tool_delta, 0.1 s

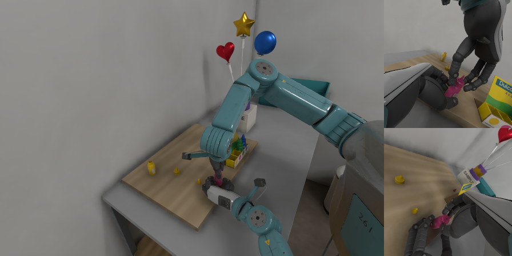R 57 473 491, 4 100 -2, 22 1 98, 25, tips 12 27 124, 25 66 125, 6 67 126. L 55 509 484, 7 33 94, 100 0 -8, 30, tips 14 -24 124, 21 -70 126, 4 -69 126. Base. Camera 555, -4 51 86, 100 7 0

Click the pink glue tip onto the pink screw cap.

R500500500500500500508t503497500i499504500m500504500 L500500500500500500513t501507500i500494500m500493500
